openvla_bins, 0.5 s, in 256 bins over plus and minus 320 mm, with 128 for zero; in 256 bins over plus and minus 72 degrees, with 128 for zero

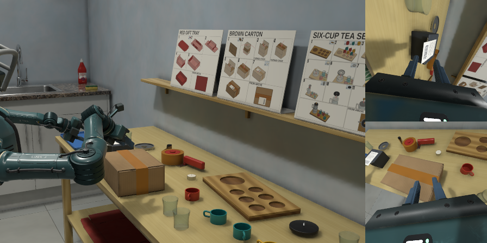R -206 81 1552, 44 47 77, 83 12 -55, 31. L -436 74 2016, 80 38 46, 46 -88 -8, 39. Base. Camera 616, 1 -98 -21

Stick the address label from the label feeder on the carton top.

128 128 128 128 128 128 72 142 139 135 125 126 120 90 128 128 128
